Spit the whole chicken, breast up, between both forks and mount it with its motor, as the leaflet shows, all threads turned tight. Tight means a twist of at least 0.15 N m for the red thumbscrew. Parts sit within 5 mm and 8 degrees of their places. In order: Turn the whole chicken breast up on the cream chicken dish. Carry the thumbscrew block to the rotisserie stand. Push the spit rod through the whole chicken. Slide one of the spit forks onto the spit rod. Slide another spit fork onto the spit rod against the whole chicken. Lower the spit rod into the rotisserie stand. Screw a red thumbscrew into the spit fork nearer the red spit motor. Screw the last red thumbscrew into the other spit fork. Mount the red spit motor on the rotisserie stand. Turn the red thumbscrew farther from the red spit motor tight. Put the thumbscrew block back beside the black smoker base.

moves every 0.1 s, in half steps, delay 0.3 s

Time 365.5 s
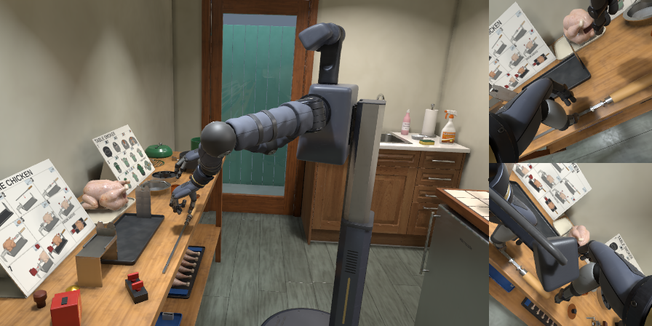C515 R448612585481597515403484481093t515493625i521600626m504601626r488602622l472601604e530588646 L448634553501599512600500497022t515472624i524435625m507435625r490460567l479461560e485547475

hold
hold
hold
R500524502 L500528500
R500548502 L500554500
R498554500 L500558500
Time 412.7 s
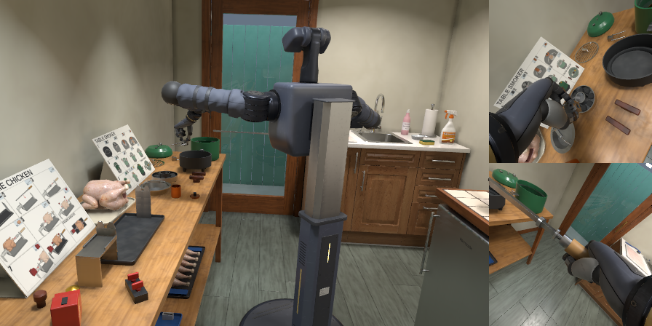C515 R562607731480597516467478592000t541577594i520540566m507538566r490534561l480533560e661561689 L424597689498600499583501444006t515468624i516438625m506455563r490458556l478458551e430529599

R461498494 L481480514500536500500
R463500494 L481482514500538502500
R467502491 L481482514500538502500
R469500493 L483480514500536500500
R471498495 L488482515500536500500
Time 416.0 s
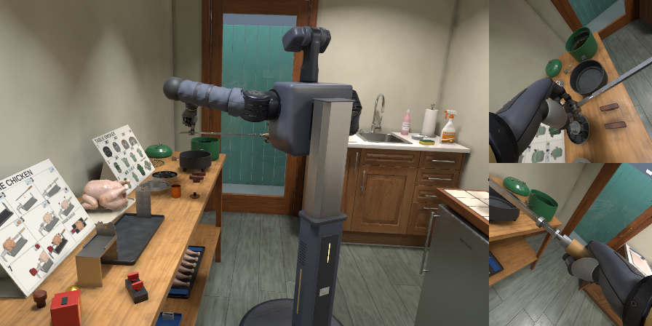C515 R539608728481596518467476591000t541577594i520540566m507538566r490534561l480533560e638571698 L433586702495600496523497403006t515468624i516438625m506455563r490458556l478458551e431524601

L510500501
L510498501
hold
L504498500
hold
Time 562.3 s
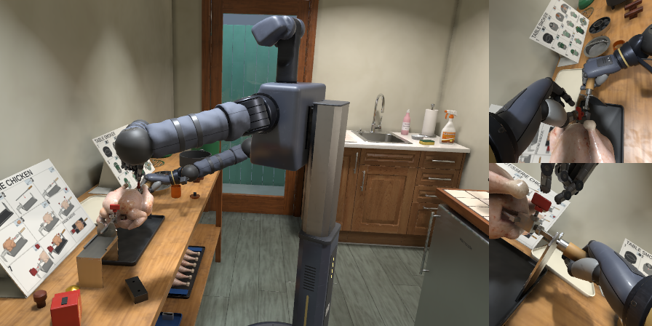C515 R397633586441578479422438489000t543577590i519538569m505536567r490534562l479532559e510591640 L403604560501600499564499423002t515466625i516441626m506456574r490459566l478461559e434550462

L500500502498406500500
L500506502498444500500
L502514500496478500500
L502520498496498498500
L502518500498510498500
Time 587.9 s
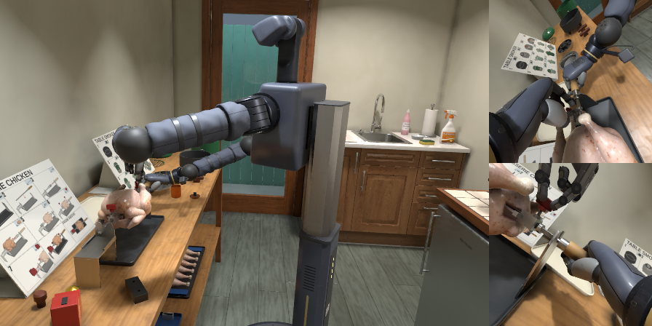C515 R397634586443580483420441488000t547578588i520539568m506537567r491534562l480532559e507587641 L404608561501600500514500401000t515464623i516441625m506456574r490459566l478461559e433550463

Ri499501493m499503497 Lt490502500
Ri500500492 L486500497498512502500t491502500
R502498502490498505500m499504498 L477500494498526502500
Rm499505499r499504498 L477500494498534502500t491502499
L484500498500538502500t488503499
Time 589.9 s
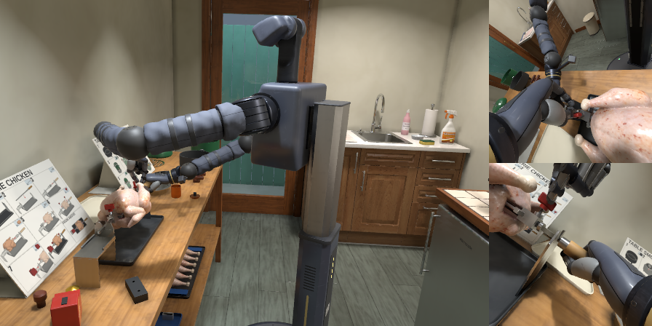C515 R396634587445582483419443488000t549578587i520539568m505537566r490534561l480532558e506586641 L403608560500600501423501437000t510457621i516441625m506456574r490459566l478461559e426554483

L488506499498536502500t492532503
L486506497496536500500t493533503
L486506497496536500500t494534503
L488506499498536502500t495534503e494488537
L488506499498536502500t496535503
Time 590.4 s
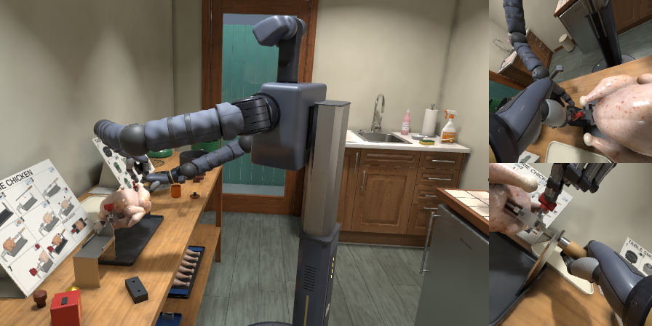C515 R396634587445582483419443488000t549578587i520539568m505537566r490533560l480532558e506586641 L403607560500600501406500467000t511459622i516441625m506456574r490459566l478461559e424553493

L488506497498536500500t497534503
L488506499498534500500t499533503
L488504499496534502500t500532503
L489504495496536502500t505524502
L498500500498538500500t505491501e499486528
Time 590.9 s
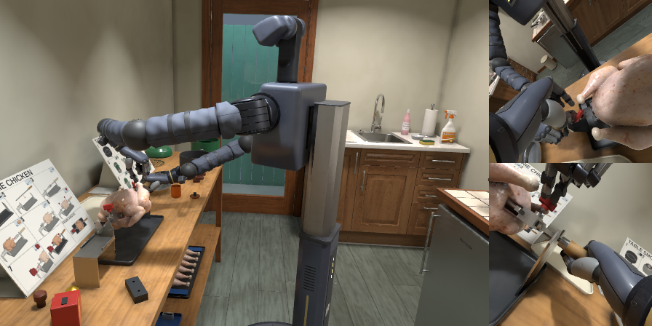C515 R396634587445582483419443488000t550578587i520539568m505537567r490533560l480532557e506585641 L403608560501600501400501501001t509465623i516441625m506456574r490459566l478461559e424552502

L502500500498536500500t504476499e495478529
L500500500498536500500t503475498i500503499e498476522
L498500498498536500500e500476518
L500500498498524500500t502490498i501505499
Lt502491498
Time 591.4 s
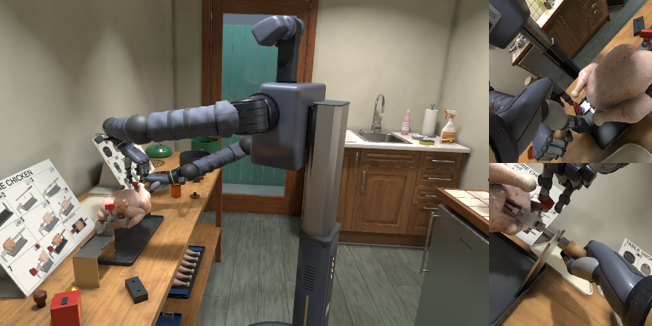C515 R396634587442580484420440489000t549578587i520539568m504538568r490534561l480532558e508588640 L402608560500600500406500534015t513477626i515438626m506456574r490459566l478461559e423549510

Lt503491498i501506499
L500500498t503490498i501507499
Lt503489498i501507498
L502500498498498500500i501507498
L506500497498474500500t503489498i501507498
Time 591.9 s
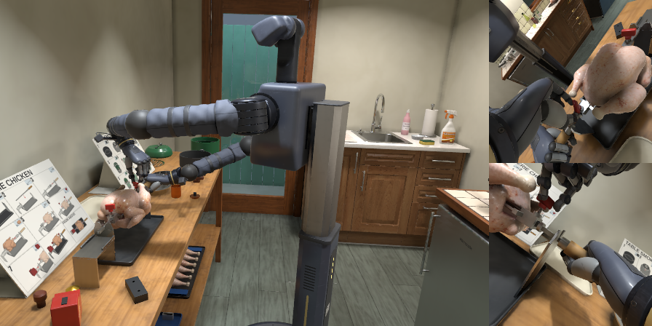C515 R396634586442580484421440489000t549578587i520539568m504538568r490534561l480532558e508588640 L402608560500600500412500547008t514470625i515438626m506456574r490459566l478461559e423546512

L510498495498444500500t503489497e498504460
L507492493500436500500e495500452
L506484495500438500500t505488497e497498450
L506478497500426500500i500501500e501496432
L508476497500408498500t507487497i500499500
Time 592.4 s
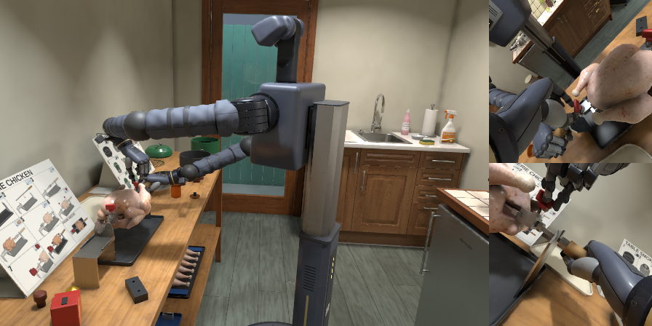C515 R396634586441579484421439489000t549578587i520539568m504538568r490534561l480532558e508589640 L402608560499600500403499523004t512469625i516444625m506456574r490459566l478461559e423546509

L508482497500398498500t508489497i500497501
L504492500500396500500t502499500i500496501e520498397
L500496502500394500500t498507502e524492401
L502498504502394500500t496508502i499498500
L504500502502402500500t497506501
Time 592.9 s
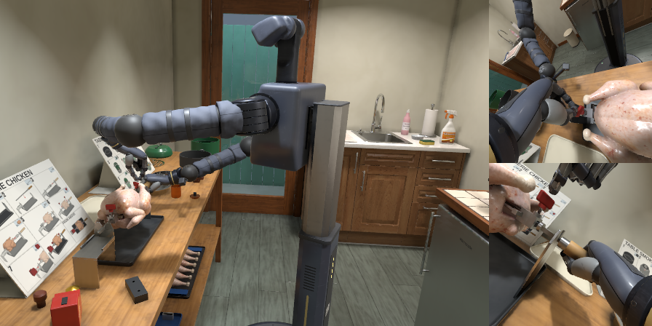C515 R396634586441579484421439489000t549578587i520539568m504538568r490534561l480532558e509589640 L402604560499600499415499447000t519457622i516443625m506456574r490459566l478461559e423546490

L504498502502408500500e526482437
L502498504502416500500
L502498504502424500500
L502500502500430500500
L502500502500430500500e507504489
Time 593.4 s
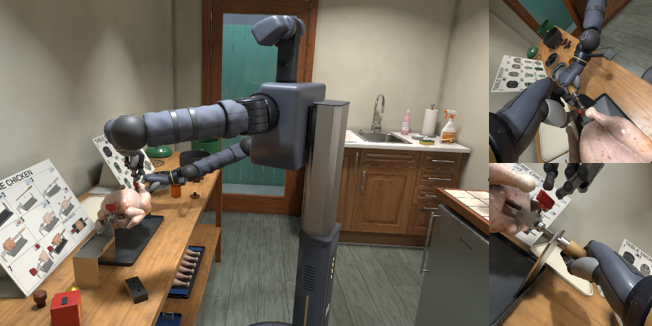C515 R396634586441579484421440489000t549578587i520539568m504538568r490534561l480532558e509589640 L402604559499600499491499400002t515465624i516441625m506456574r490459566l478461559e430543467

L502500504500428500500e506528495
L500500504500424500500e504552504
L498498502500414502500e498556520
L498498502500404502500
L498498502500398502500
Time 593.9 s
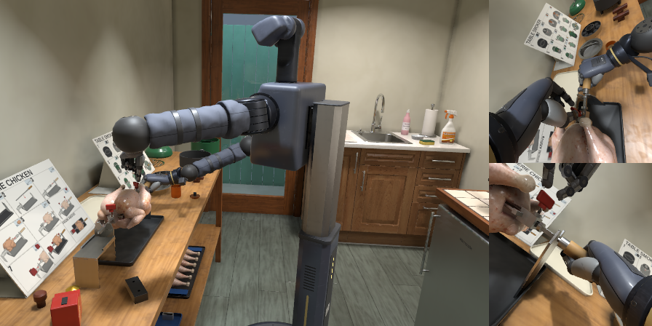C515 R396634586442579484421440489000t549578587i520539568m504538568r490534561l480532558e508589640 L403604560500600499555499417002t515466624i516441625m506456574r490459566l478461559e433543462

L498500502500398502500
L500504502498424502500
L500508502498462500500
L500514502498490500500
L502520500498504500500
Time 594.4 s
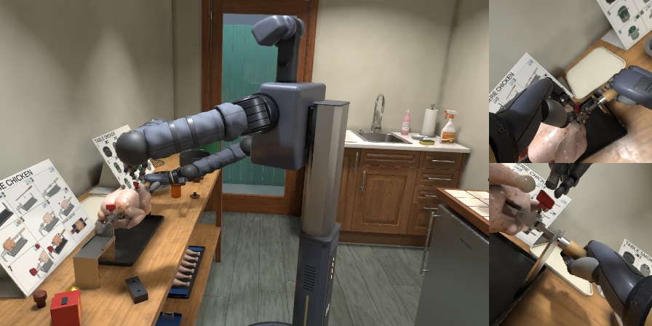C515 R396634586442579484421440489000t549578587i520539568m504538568r490534561l480532558e508589640 L402604560500600501600501490002t515466624i516441625m506456574r490459566l478461559e429555474

L502520502498514498500e501494490
L504522502498520496500e503494486
L506522501498516496500
Li500499501
L504522502
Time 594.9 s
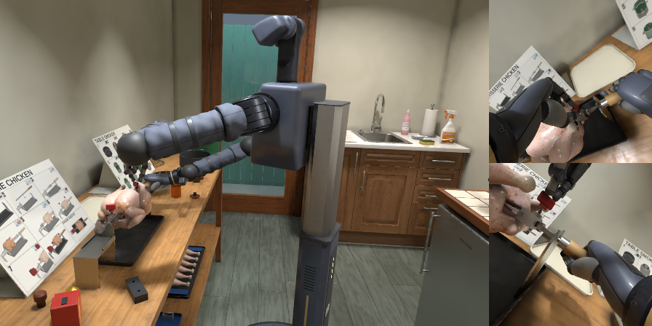C515 R397634586442579484421440489000t549578587i520539568m504538568r490534561l480532558e508589640 L402605560498600500600502494002t515466624i516441625m506456574r490459566l478461559e428556477

hold
L506522501497502494500
L506530503497514492500i500498501
L509540505497528490500
L511544505495536490500
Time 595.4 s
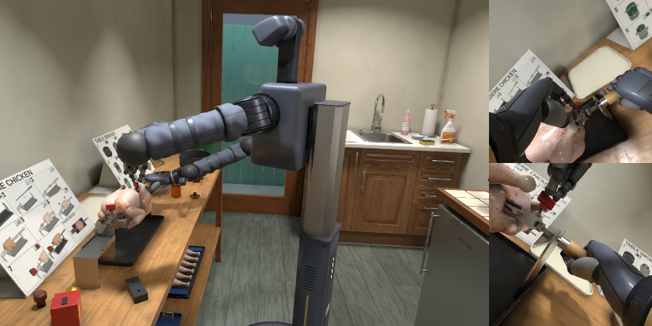C515 R397634586442580484421440489000t549578587i520539568m504538568r490534561l480532558e508589640 L402605560497600501599503489002t515466624i516442625m506456574r490459566l478461559e429556476

L513544505495538490500i500497501
L511544505497538490500i499496501
L511544505497538490500
L510544503495540490500i499493502
L510542503495540490500i499491503
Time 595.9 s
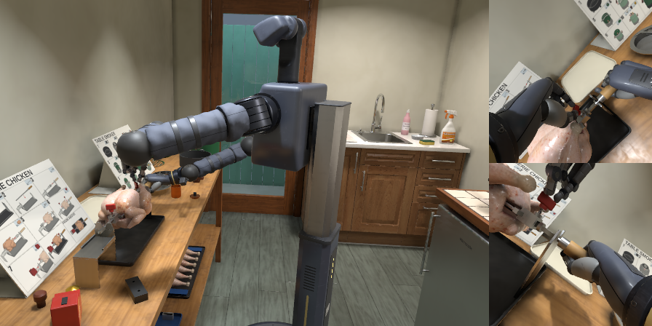C515 R397634586442579484421440489000t549578587i520539568m504538568r490534561l480532558e509589640 L402605560498600501593502464001t515466624i516444624m506456574r490459566l478461559e430554471

L510542503495538492500i498489504
R496498500488492499500 L510542503495538492500i498488504e505496489
R496498502486492499500 L508542499495538492500i497485505e503494494
L510544499495538492500t498499500i497483505
L508544499495538492500i497481505
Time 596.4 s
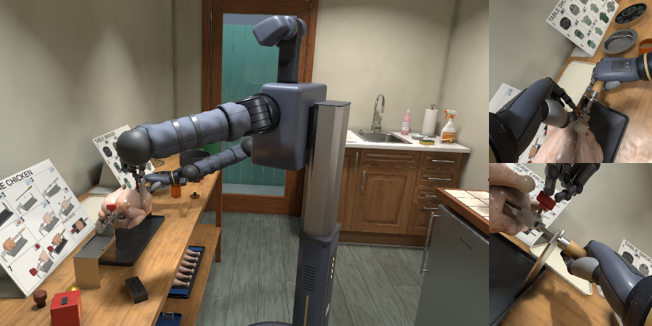C515 R397634586441579484422439489000t549578587i520539568m504538568r490534561l480532558e509590640 L402606561499600501576502435000t516466624i517448623m506456574r490459566l478461559e432552465

L506544497495538494500i497480505
L506544497495538494500i497478505
L504544498495536494500t497499500i497477505
L504544498495536494500i496476504
L498528500498538496500t497500500i499492501
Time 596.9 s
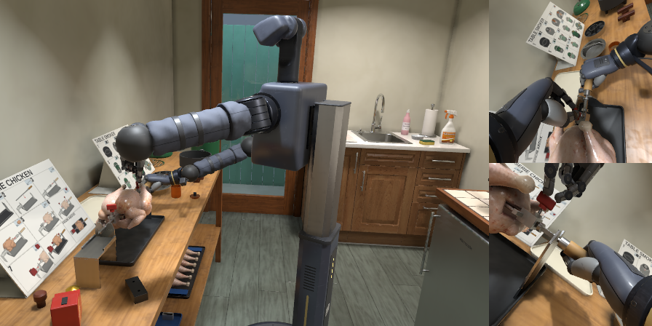C515 R397634586441579483422439489000t549578588i520539568m504538568r490534561l480532558e509590639 L403606561500600501549501413000t517466625i517448624m506456574r490459566l478461559e433549462

L496504500500538500500t496500499i501510498
L498500500500536500500i502514498
L498500500502536500500t494501500
L494500501502536500500t494503500i501505499
L494500501502536500500e492502517
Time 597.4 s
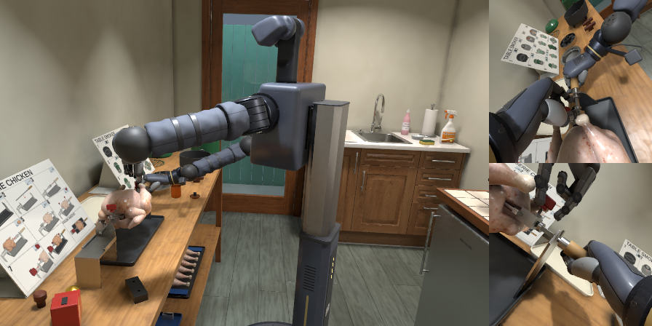C515 R396634586442580483421440488000t549578587i520539568m504538568r490534561l480532558e508588640 L404611560502600498518498402004t518464624i515433627m506456574r490459566l478461559e433550464

L494500501502538500500t493503500
L494500501502538500500t492504501
L492500501502536500500t491504501
L492502501502536500500t490505501
L490502501500536502500t489506500
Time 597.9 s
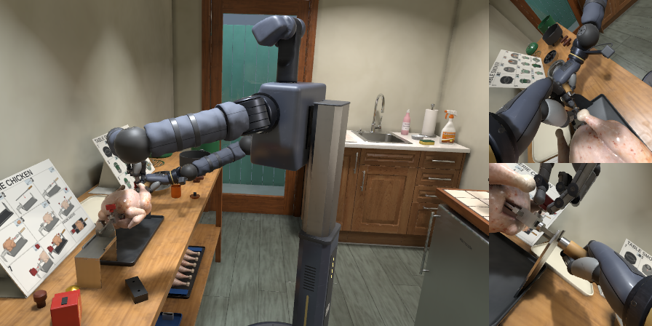C515 R396634586443580483420441488000t549578587i520539568m504538568r490534561l480532558e508588640 L404611560503600499484499401000t518464624i516440626m506456574r490459566l478461559e431551468

L490502503500538502500t488506500
L488502503502538500500t487507500
L488502503502538500500t487508501
L486502505502536500500t486508501e486496538
L486502505502536500500t485509501
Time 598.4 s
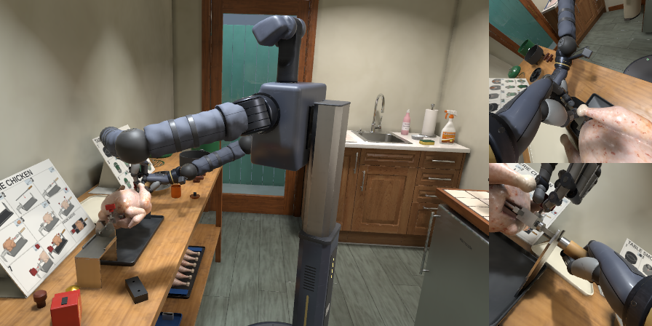C515 R396634586444581483420441487000t550578587i520539568m504538568r490534560l480532558e507587641 L405611560502600499452500412000t519463624i516440626m506456574r490459566l478461559e429553474

L487502507502538502500t484510501
L487502509500538502500t483511501
R504496498 L487502509500538500500t482512500
L485502510502530500500t481513500
L485502512502522500500t480515500
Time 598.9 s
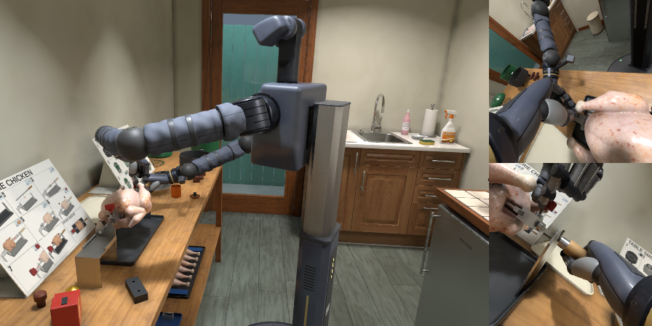C515 R396634587444581483419442487000t550578587i520539568m504538567r490533560l480532558e506586641 L405611559502600499426501433000t519462624i516440626m506456574r490459566l478461559e427554482

L485502514500516500500t479516500
R498500504492496501500 L496502504500500500500t478517500
L496502504500494500500t477518500
R498500502
Lt484516500
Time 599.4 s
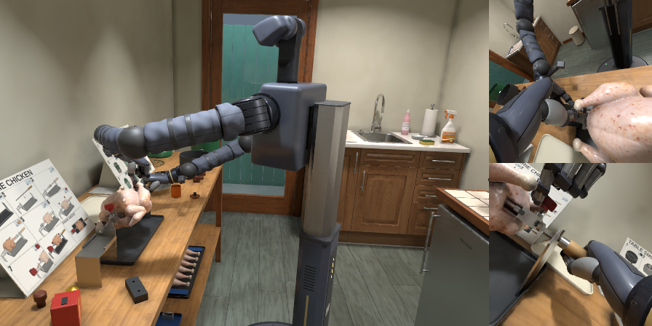C515 R396634587446582483419443487000t550578587i520539568m504538567r490533560l480532557e506585641 L405611559502600498414501448000t518462623i516440626m506456574r490459566l478461559e425554488

L489502509t485516500
Lt486516500
R502500500 L487502507t487517501
L477494512502514504500
L466484518505528506500t488517501
R504500500 L468484519505536506500
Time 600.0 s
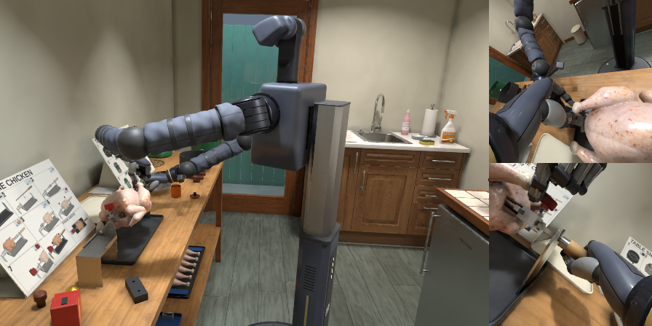C515 R396635588447583483418445486000t550578586i520539567m505538567r490533560l480532558e504583642 L406611558503600498416501446001t511465623i516440626m506456574r490459566l478461559e426554486

L477494514502536504500t488518501
L488502503500528500500t494520502
R504498498 L492502497500518500500t497521502
L492502497500512502500t499521502
L492502497500512502500t502520503
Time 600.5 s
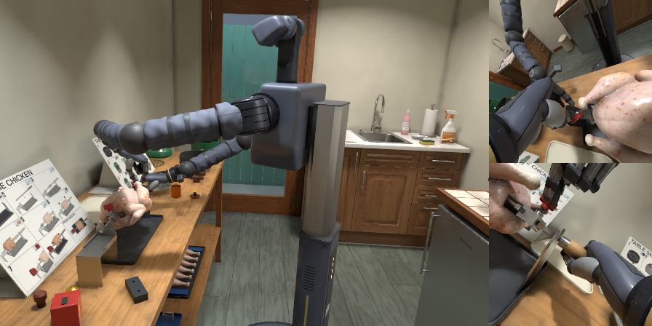C515 R396635588447584484417445486000t550579586i520539568m505538567r490533559l480532557e504582642 L402608562500600500406500467000t506463623i516440626m506456574r490459566l478461559e424553495

L492502497500512500500t504520503
L492502499500512500500t506520503
L492502497500518502500t507519503
L492502497500528502500t508519503
L492502497500534500500t508518503
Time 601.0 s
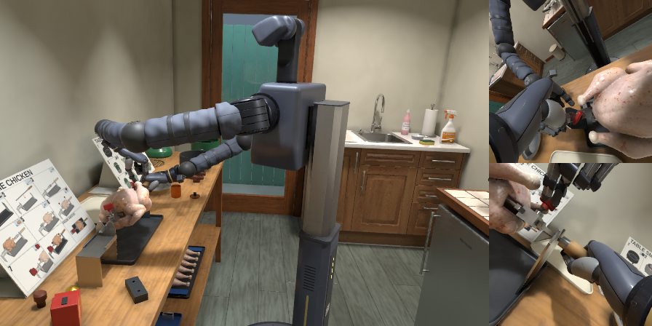C515 R395635588447583484418445486000t550579586i520539568m505538567r490533559l480532557e504583642 L402608561500600500402501481002t507466623i516440626m506456574r490459566l478461559e424553499

R506498501 L492502497500534500500t508517503e497486530
L492502497500534502500t508516503
L494502497498534502500t508515502
L496502496498534500500t508511501
L496500498500534500500t507506501e500488522
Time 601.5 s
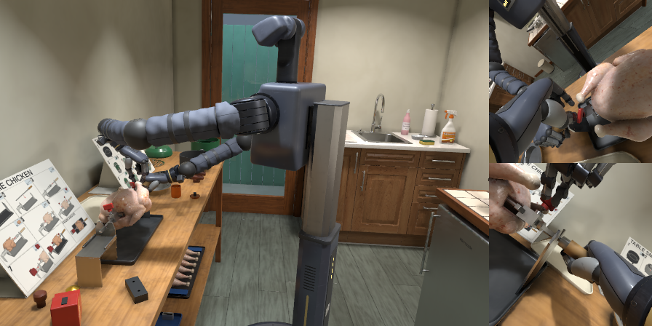C515 R395635588447583484418445486000t550579586i520539568m505538567r490533559l480532557e504583642 L402608562501600501400501507006t512469625i516440626m506456574r490459566l478461559e423551506

L498500500500536500500t505500500e500480520
L500498500500534500500t502494500
R504500502 L502498500500522500500t500491499
Lt498490498
Lt498490498
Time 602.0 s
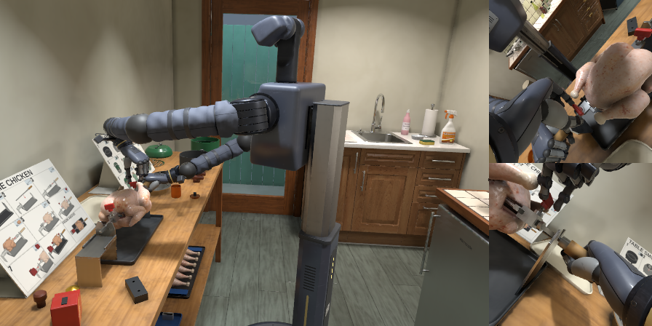C515 R396634588445582484419444487000t549579586i520539568m504538568r490533560l480532558e505584642 L401609561500600500408500539018t519481627i516440626m506456574r490459566l478461559e424548512

L500500502t498491498
L500500502500496500500t498493498
L506498499500478500500t499494498i500502499
L510496495498458500500t499496499
L508490495498448500500i500502499e498496458
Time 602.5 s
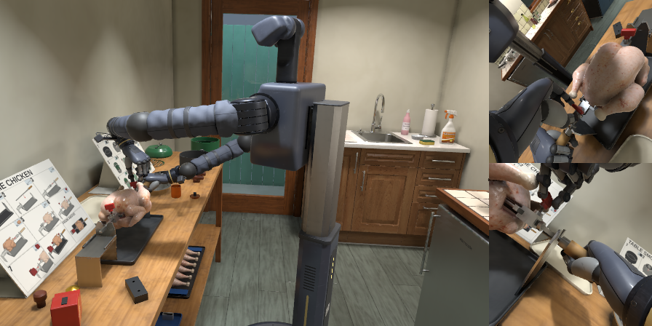C515 R396634588445582484419443487000t549579586i520539568m504538568r490533560l480532558e505585641 L401608561500600500412500548006t517469625i516439626m506456574r490459566l478461559e424547514

L504484498500442500500
L502478500500426500500i500499500
L502478500500408500500t504496499
L502486500502398500500e510498400
L502494500502396500500t501501501
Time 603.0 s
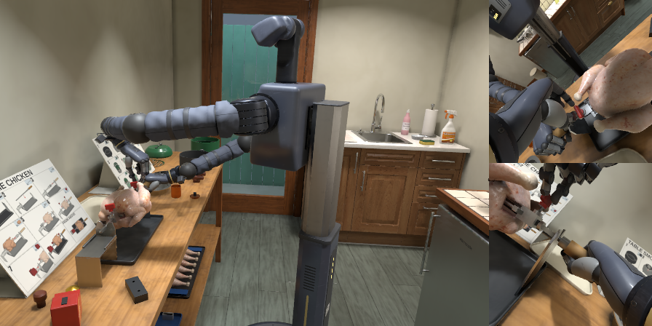C515 R396634587445582484419443487000t549579586i520539568m504538568r490533560l480532558e506585641 L402607561500600500401500512002t512466624i516442625m506456574r490459566l478461559e423548506

L500498502500396500500t500503501
L500500502502398500500t499503501
L500500502502400502500e528488417
L502498502502404502500
L502498504502412500500
